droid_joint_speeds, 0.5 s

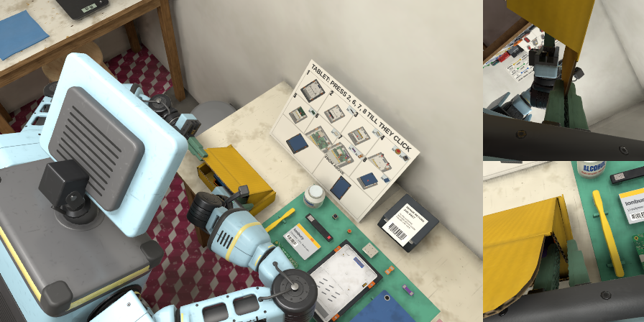R joints 120 31 -102 129 -137 89 103, 495 -96 99, 66 -1 -75, -2 -100 -1, 12. L joints 84 53 -66 109 -23 40 45, 469 71 185, -2 -100 0, 67 -1 74, 2. Torso joints 376. Base. Camera 146 -500 1261, 32 39 -86, 77 -64 0

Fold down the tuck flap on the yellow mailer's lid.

[0.04, 0.02, 0.05, 0.11, 0.06, 0.07, 0.02, 0.85, 0.00, 0.00, 0.00, 0.00, 0.00, 0.00, 0.00, 1.00, 0.000, 0.000, 0.000, 0.000]
